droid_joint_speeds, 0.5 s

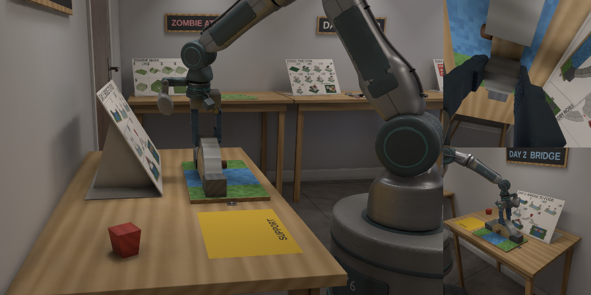R joints 63 25 99 -10 50 56, 256 -523 111, -7 -15 -99, 92 -40 0, 44. Torso joints 39. Camera 851 572 385, -51 -83 -23, -85 52 1

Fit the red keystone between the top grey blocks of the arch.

[0.00, 0.00, 0.00, 0.00, 0.00, 0.00, 0.34, 0.000]
